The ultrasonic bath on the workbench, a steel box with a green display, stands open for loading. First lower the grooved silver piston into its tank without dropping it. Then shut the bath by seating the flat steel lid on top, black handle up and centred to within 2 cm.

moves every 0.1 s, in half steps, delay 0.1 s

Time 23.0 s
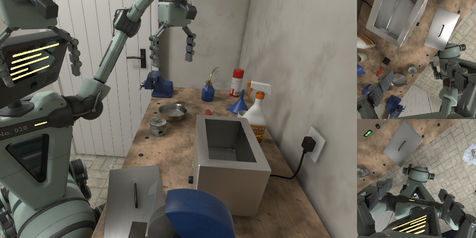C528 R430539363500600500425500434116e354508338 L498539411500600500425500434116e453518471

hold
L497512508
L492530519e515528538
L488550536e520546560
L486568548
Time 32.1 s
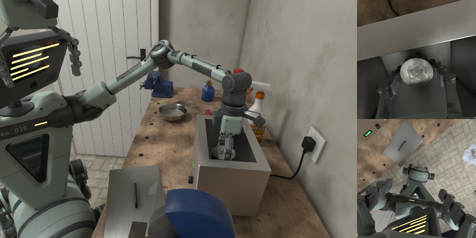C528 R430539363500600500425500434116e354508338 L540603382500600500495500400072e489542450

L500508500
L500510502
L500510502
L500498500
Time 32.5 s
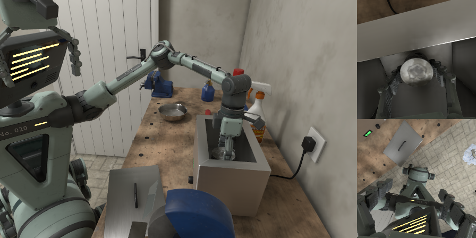C528 R430539363500600500425500434116e354508338 L540605382501600500494500400072e490542450

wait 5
L500500500500500500521
hold
hold
hold
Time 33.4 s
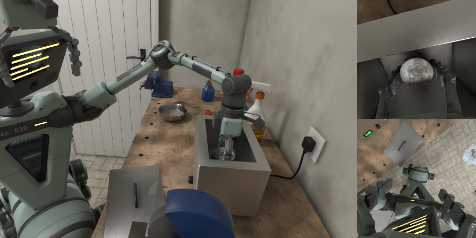C528 R430539363500600500425500434116e354508338 L540605382500600500494500400072e490542450

hold
hold
hold
hold
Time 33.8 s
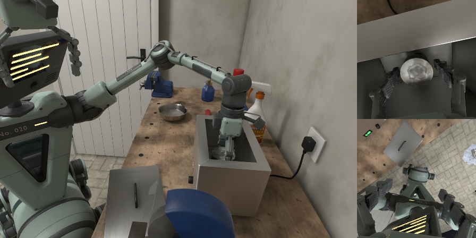C528 R430539363500600500425500434116e354508338 L540605382500600500494500400093e490542450

hold
hold
L498476500
L498448500
L500420500
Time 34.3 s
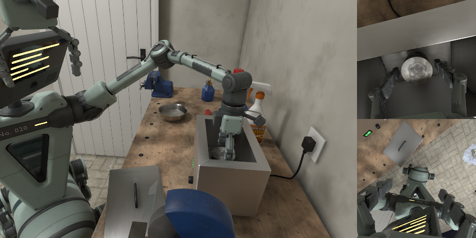C528 R430539363500600500425500434116e354508338 L540599382500600500495500400093e489540450

L498404500
L492398497
L483402494500502500491
L466428488500514500500
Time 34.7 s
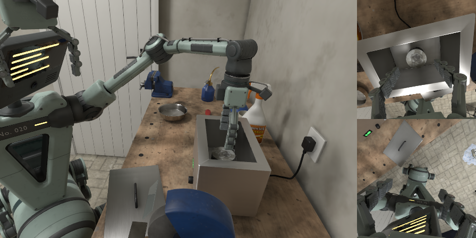C528 R430539363500600500425500434116e354508338 L538578382500600500494500400093e484534445

L450458484500526500480
L435482482500534500500
L427494479500536500470
L423500478500536502500
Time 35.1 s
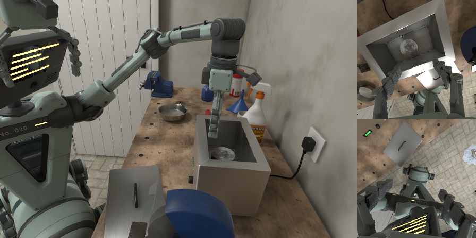C528 R430539363500600500425500434116e354508338 L523572377501600500467500406067e481531448

L423504478500536502478
L427510477500536502500
L429516477500536502490
L431522479500536502500
